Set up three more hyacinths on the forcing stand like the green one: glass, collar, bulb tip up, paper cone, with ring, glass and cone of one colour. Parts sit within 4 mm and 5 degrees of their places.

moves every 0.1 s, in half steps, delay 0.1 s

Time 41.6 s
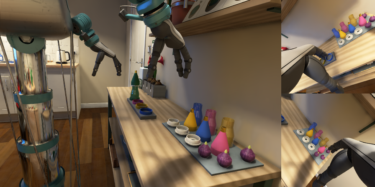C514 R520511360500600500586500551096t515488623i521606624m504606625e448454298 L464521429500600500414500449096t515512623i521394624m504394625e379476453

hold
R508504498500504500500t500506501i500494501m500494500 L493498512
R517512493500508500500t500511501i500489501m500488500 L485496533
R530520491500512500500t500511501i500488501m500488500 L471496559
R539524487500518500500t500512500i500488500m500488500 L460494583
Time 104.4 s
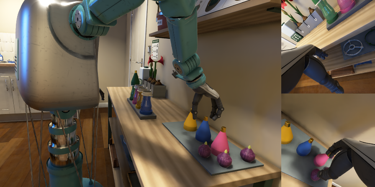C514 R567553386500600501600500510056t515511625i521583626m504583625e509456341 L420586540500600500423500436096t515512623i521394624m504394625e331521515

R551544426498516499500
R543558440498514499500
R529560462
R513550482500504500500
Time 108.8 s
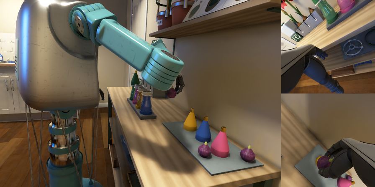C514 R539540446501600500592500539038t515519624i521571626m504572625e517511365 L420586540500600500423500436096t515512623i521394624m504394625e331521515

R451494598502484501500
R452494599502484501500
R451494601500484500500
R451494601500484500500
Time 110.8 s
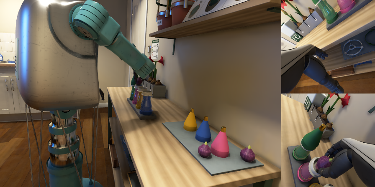C514 R500542527500600500566500575038t515519624i521571626m504572625e505512441 L420586540500600500423500436096t515512623i521394624m504394625e331521515

R500512500
R500522500
R500526500
R500522500
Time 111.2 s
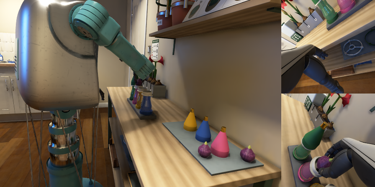C514 R500545528500600500566500575038t515519624i521571626m504572625e504513440 L420586540500600500423500436096t515512623i521394624m504394625e331521515

hold
R500504500
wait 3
R500500500t500503500i500497500m500499500
R500502500t499500500i500499500m500499500
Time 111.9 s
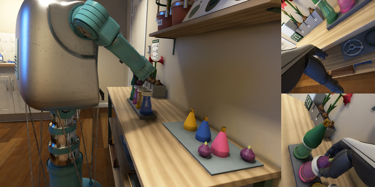C514 R500547528500600500566500575038t515518624i521572626m504572625e504514440 L420586540500600500423500436096t515512623i521394624m504394625e331521515

Rt500499500i500501500m500501500
Rt500499500i500502500m500502500
Rt500498500i500503500m500503500
Rt500497500i500503500m500503500
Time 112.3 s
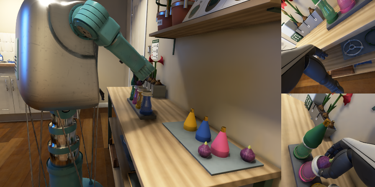C514 R500547528500600500566500575042t515517625i521573626m504574625e504514440 L420586540500600500423500436096t515512623i521394624m504394625e331521515

Rt500493500i500510500m500508500
R500496500t501495500i500508500
R501484498
R504470495500502500500
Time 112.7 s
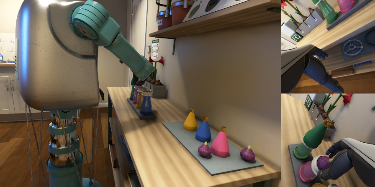C514 R500546527500600500566500575056t515511625i521582626m504582626e504514440 L420586540500600500423500436096t515512623i521394624m504394625e331521515

R513468472500508500500
R524474448500514500500m500501500
R536486422500520500500e536512447
R543494407500524500500e538514433
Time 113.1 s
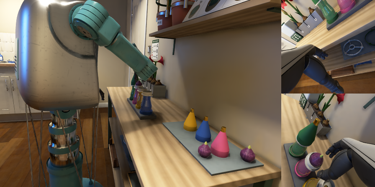C514 R505540518500600501572499569057t515511624i521582626m504583625e509515434 L420586540500600500423500436096t515512623i521394624m504394625e331521515

R546500399498524499500
R545504398497526500500
R546506399499526502500
R546508399499526502500
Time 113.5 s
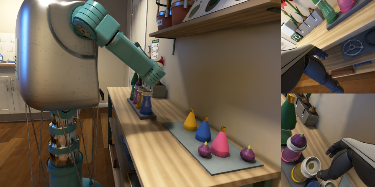C514 R514541496500600501584500555057t515511624i521582626m504583625e515519417 L420586540500600500423500436096t515512623i521394624m504394625e331521515

R546512399498526499500
R546514399498526499500e517504415
R545514401497526500500e514498412
R545514401499526502500e508496410
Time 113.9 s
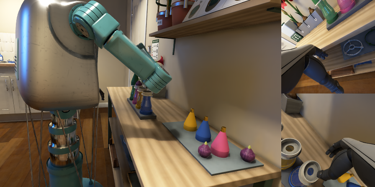C514 R524543475500600500593500538057t515511624i521582626m504583625e518520399 L420586540500600500423500436096t515512623i521394624m504394625e331521515

R545516401500526500500e502492408
R545518401498526499500
R545518401498526499500
R545520401499526502500
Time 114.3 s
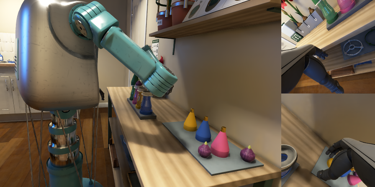C514 R533547454501600500598499520057t515511624i521582626m504583625e518518379 L420586540500600500423500436096t515512623i521394624m504394625e331521515

R545520401499526502500
R547520402500526500500e489456412
R545522401498526499500e489446416
R545522401498526499500
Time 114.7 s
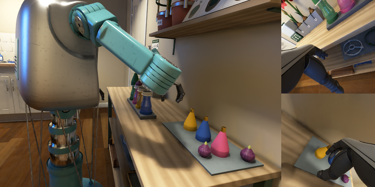C514 R542551436500600500600500503057t515511624i521582626m504583625e516512364 L420586540500600500423500436096t515512623i521394624m504394625e331521515

R544522403500526500500
R544522403500526500500
R544522403500524500500
R547524402500524500500
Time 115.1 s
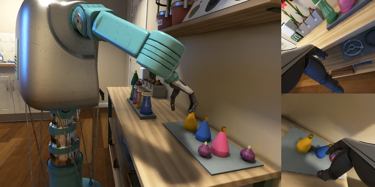C514 R551555415500600500599500484057t515511624i521582626m504583625e513499349 L420586540500600500423500436096t515512623i521394624m504394625e331521515

R545526404500526500500
R544528403500526500500
R541530406498524499500
R539532412498522499500
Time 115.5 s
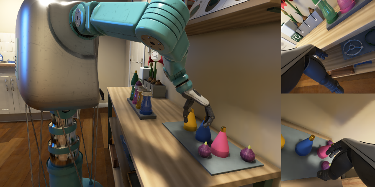C514 R562562392500600500594500465057t515511624i521582626m504583625e512480341 L420586540500600500423500436096t515512623i521394624m504394625e331521515

R530534435500518500500
R519530459500512500500
R509518482
hold
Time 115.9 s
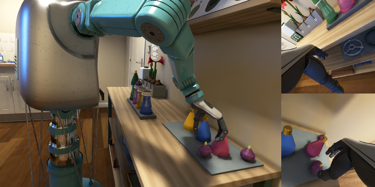C514 R566568382500600500590500456057t515511624i521582626m504583625e511479341 L420586540500600500423500436096t515512623i521394624m504394625e331521515

hold
hold
R499514502
R500530500
R498546499
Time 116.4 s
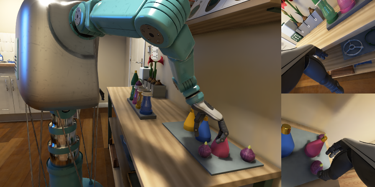C514 R566570382500600500590500456057t515511624i521582626m504583625e511483341 L420586540500600500423500436096t515512623i521394624m504394625e331521515

R498552499t500503500i500498500m501497500
R499544502t500505500i500496500m501495500
R502530501m500495500
R500514500t500505500i500495500m500495500
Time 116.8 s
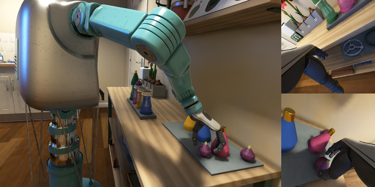C514 R566579382500600500590500456051t516514625i521580626m504579626e510492342 L420586540500600500423500436096t515512623i521394624m504394625e331521515

Rt500504500i500494500m500495500
R500500500t500504500i500494500m500495500
Rt499504500i500493500m500495500
Rt499504500i500492500m500495500
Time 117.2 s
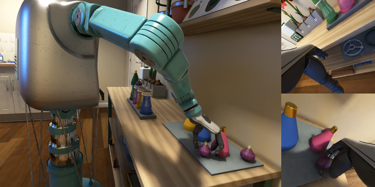C514 R566580382500600500590500456040t516518625i521573626m504573626e509492342 L420586540500600500423500436096t515512623i521394624m504394625e331521515

Rt500499500i500498500m500497500
Rt501505499i500496498m500499499
Rt501509498i499495498m500499499
hold
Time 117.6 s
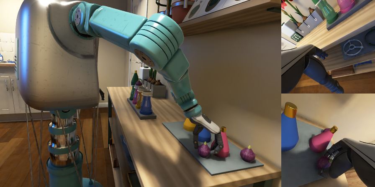C514 R566580382500600500590500456038t515517625i522571626m504571625e509492342 L420586540500600500423500436096t515512623i521394624m504394625e331521515

R499492502m500498499
R496476505500498500500i500494499
R489460522500494500500
R477450547500486500500m500498500
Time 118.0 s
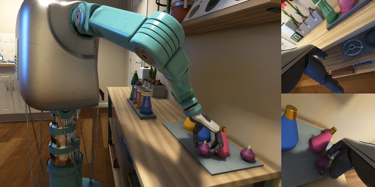C514 R566577383500600500590500457038t515519624i521571625m504572625e510489341 L420586540500600500423500436096t515512623i521394624m504394625e331521515

R467446570500480500500
R461446581499476502500
R458448589500476500500
R457450590500474500500e508528516
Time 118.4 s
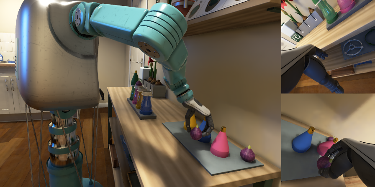C514 R558566398500600499596500471038t515519624i521571625m504572625e511489343 L420586540500600500423500436096t515512623i521394624m504394625e331521515

R455454592502474501500
R457456593502474501500
R457456593500474500500
R455458592500472500500
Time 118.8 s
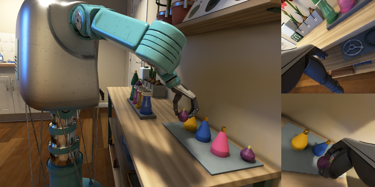C514 R550557415500600500599500487038t515519624i521571625m504572625e512496347 L420586540500600500423500436096t515512623i521394624m504394625e331521515

R454460593500472500500
R454462593500472500500
R455464596500474500500e520546583
R453468595502474501500
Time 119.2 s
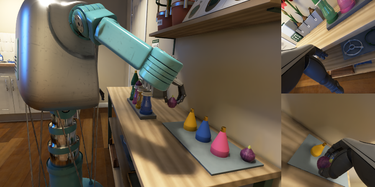C514 R540548437501600499600499510038t515519624i521571625m504572625e516511364 L420586540500600500423500436096t515512623i521394624m504394625e331521515

R452470597502472501500
R452472597499472502500
R453476598500472500500
R453480598502472501500
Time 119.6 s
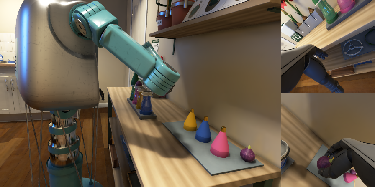C514 R529541457500600499596500529038t515519624i521571625m504572625e519518385 L420586540500600500423500436096t515512623i521394624m504394625e331521515

R452484597502470501500e503506592
R452486599500470500500e500500593
R451490601500472500500e494498591
R451494601502472501500e487496586
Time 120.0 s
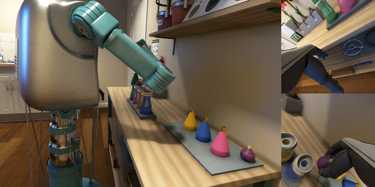C514 R519538478500600499587500549038t515519624i521571625m504572625e519518405 L420586540500600500423500436096t515512623i521394624m504394625e331521515

R452500597502472501500e485496579
R454504593503472500500e482494574
R461512578503476500500
R474520553502484501500
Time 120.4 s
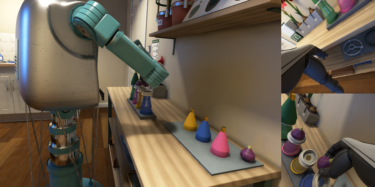C514 R509538499500600500576500565038t515519624i521571625m504572625e515517420 L420586540500600500423500436096t515512623i521394624m504394625e331521515

R487520528500492500500
R496510509
R499502502
hold
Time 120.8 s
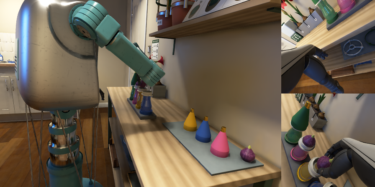C514 R507542504500600499572500570038t515519624i521571625m504572625e514518422 L420586540500600500423500436096t515512623i521394624m504394625e331521515

hold
R502512501
R502524501
R500528500
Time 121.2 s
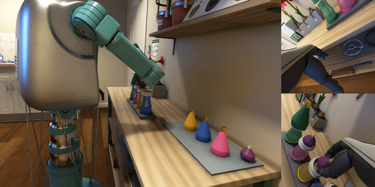C514 R507544504500600500572500569038t515519624i521571625m504572625e513519422 L420586540500600500423500436096t515512623i521394624m504394625e331521515

R500522500
R500512500
R500504500
hold
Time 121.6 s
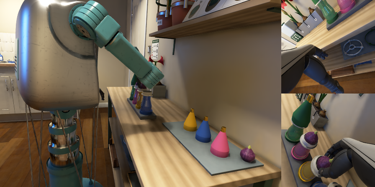C514 R507547504500600500572500569038t515519624i521571625m504572625e512520421 L420586540500600500423500436096t515512623i521394624m504394625e331521515

hold
R500500500t500504500i500497500
Rt501500500i500499500m500499500
R500502500t500499500i500501500m500501500
Rt500499500i500502500m500502500
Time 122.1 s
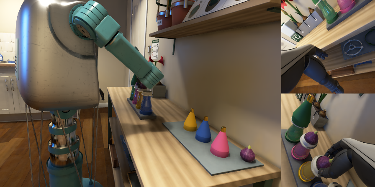C514 R507547504500600500572500569040t515517624i521572626m504572626e512520421 L420586540500600500423500436096t515512623i521394624m504394625e331521515

Rt500498500i500503500m500503500
R500500500t500497500i500503500m500504500
Rt500493500i500509500m500509500
R500498500t500495500
R500486500t500497500
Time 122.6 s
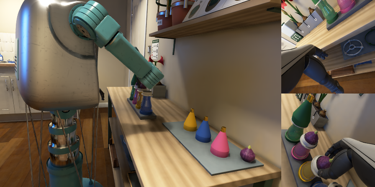C514 R507547504500600500572500569051t515512624i522578626m504579626e512520421 L420586540500600500423500436096t515512623i521394624m504394625e331521515

R502472497
R517472478500504500500
R534480455500506500500i500501500m500501500
R552490434500510500500e530492435
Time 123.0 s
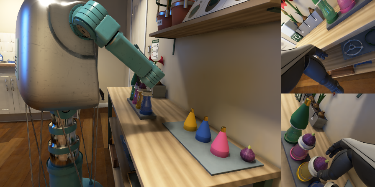C514 R509543501500600500573500568056t515511624i522582626m504582626e515519418 L420586540500600500423500436096t515512623i521394624m504394625e331521515

R565496418500512500500
R568502411500512500500
R569506409500512500500
R571506410499512502500
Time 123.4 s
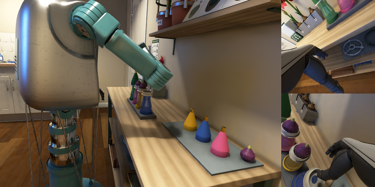C514 R522542484500600500578500562057t515511624i522583626m504583626e520517398 L420586540500600500423500436096t515512623i521394624m504394625e331521515

R571508410499512502500
R569508412500512500500e508472403
R568510411500514500500e503464404
R569510412500514500500
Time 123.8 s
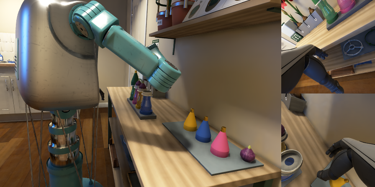C514 R535543468500600500583500556057t515511624i522583626m504583626e522514383 L420586540500600500423500436096t515512623i521394624m504394625e331521515

R569510412498512499500
R571510410498512499500
R568510411500512500500
R568512411500512500500
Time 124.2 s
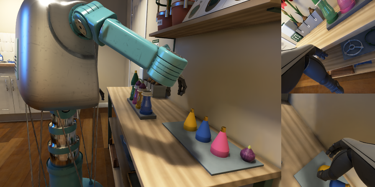C514 R552546446500600500588500547057t515511624i522583626m504583626e519502360 L420586540500600500423500436096t515512623i521394624m504394625e331521515

R569510412500514500500
R571510410500514500500
R571510410500512500500
R569510412500512500500
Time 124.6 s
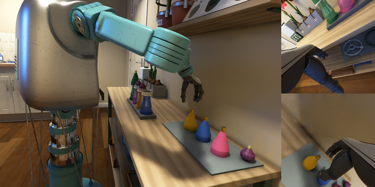C514 R565548430500600500592500539057t515511624i522583626m504583626e517494351 L420586540500600500423500436096t515512623i521394624m504394625e331521515

R569510412498512499500
R569510412498514499500
R571510410500514500500
R571510410500512500500
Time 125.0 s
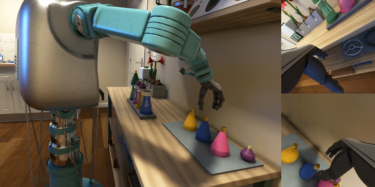C514 R581550409500600500596500530057t515511624i522583626m504583626e514484345 L420586540500600500423500436096t515512623i521394624m504394625e331521515

R569512412501512498500
R568518414501512498500
R567526415498512499500
R560546425498512499500
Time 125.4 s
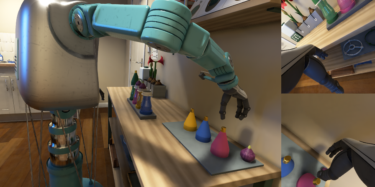C514 R596553390500600501598500521057t515511624i522583626m504583626e515486345 L420586540500600500423500436096t515512623i521394624m504394625e331521515

R549564439498510499500
R529566462e513544530
R514554485
R504532498
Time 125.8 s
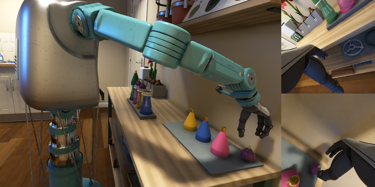C514 R605565379500600500599500516057t515511624i522583626m504583626e516495351 L420586540500600500423500436096t515512623i521394624m504394625e331521515

R500514500
hold
hold
hold
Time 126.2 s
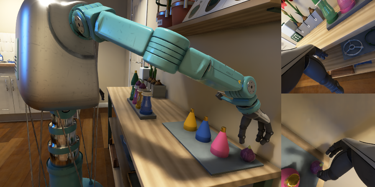C514 R605568379500600500599500516057t515511624i522583626m504583626e516496352 L420586540500600500423500436096t515512623i521394624m504394625e331521515

R500514500
R500530500
R500544500
R500550500t500503500i500498500m500497500
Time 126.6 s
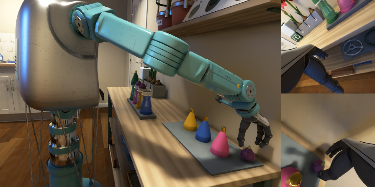C514 R605574379500600500599500516057t515511624i522583626m504583626e517499354 L420586540500600500423500436096t515512623i521394624m504394625e331521515

R500544500t500506500i500496500m500495500
R500530500i500496500m500495500
R500514500t500505500i500495500m500494500
Rt500504500i500494500m500494500
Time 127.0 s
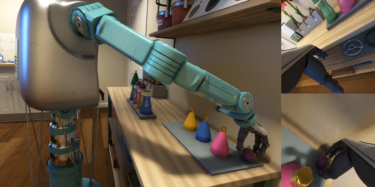C514 R605580379500600500599500516047t515516624i522578626m504577626e517504357 L420586540500600500423500436096t515512623i521394624m504394625e331521515

Rt500504500i500494500m500494500
Ri500494500m500494500
Rt500504500i500493500m500494500
Rt500501499i500497499m500499499
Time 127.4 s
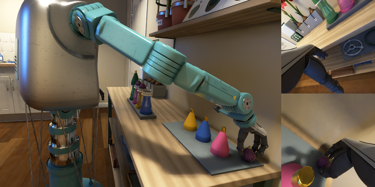C514 R605580379500600500599500516038t515518625i522572626m504571626e517504357 L420586540500600500423500436096t515512623i521394624m504394625e331521515

Rt500506499i499497499m500499499
Rt500508499i499497499
Rm500498499
R500490500i500495499
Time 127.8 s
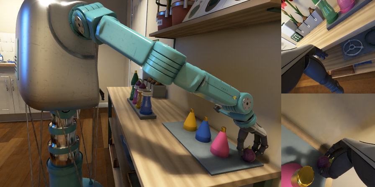C514 R605580379500600500599500516038t515519624i521572626m504572625e517504357 L420586540500600500423500436096t515512623i521394624m504394625e331521515

R499470502
R497442508
R489416517502498501500
R480408533502496501500
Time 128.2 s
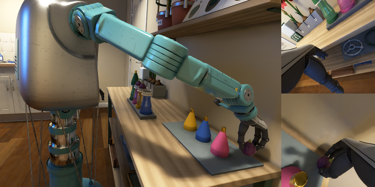C514 R604569381500600500599500517038t515519624i521571625m504571625e516497352 L420586540500600500423500436096t515512623i521394624m504394625e331521515

R470412550500492500500
R459426564500490500500
R452438574502488501500
R444452578502488501500
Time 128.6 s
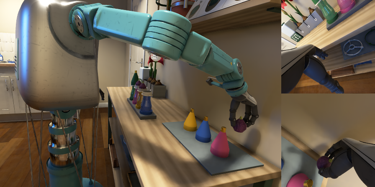C514 R596553393500600500597500523038t515519624i521571625m504571625e515486346 L420586540500600500423500436096t515512623i521394624m504394625e331521515

R437462580499488502500
R431472581499486502500
R431474581502486501500
R428478581502486501500
